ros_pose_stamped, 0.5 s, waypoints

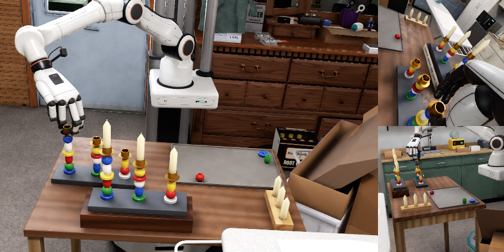R 627 -410 198, 0 2 -100, 71 70 1, 39, tips 21 36 177, 34 97 178, 9 97 178, -14 57 94, -30 56 85. Camera 1935 -219 874, -88 14 -45, 12 99 8
pose: {position: {x: 0.6267, y: -0.4098, z: 0.1976}, orientation: {x: -0.387, y: -0.922, z: -0.008, w: 0.001}}
gripper: {position: 0.0393}
thumb: {thumb_x: 0.0211, thumb_y: 0.0362, thumb_z: 0.1766}
index: {index_x: 0.0337, index_y: 0.0968, index_z: 0.1780}
middle: {middle_x: 0.0090, middle_y: 0.0969, middle_z: 0.1778}
ring: {ring_x: -0.0141, ring_y: 0.0571, ring_z: 0.0941}
little: {little_x: -0.0304, little_y: 0.0558, little_z: 0.0848}

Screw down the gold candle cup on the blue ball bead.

pose: {position: {x: 0.6269, y: -0.4097, z: 0.1978}, orientation: {x: -0.387, y: -0.922, z: -0.009, w: 0.001}}
gripper: {position: 0.0064}
thumb: {thumb_x: 0.0212, thumb_y: 0.0499, thumb_z: 0.1767}
index: {index_x: 0.0337, index_y: 0.0821, index_z: 0.1781}
middle: {middle_x: 0.0091, middle_y: 0.0871, middle_z: 0.1777}
ring: {ring_x: -0.0141, ring_y: 0.0572, ring_z: 0.0942}
little: {little_x: -0.0301, little_y: 0.0559, little_z: 0.0851}
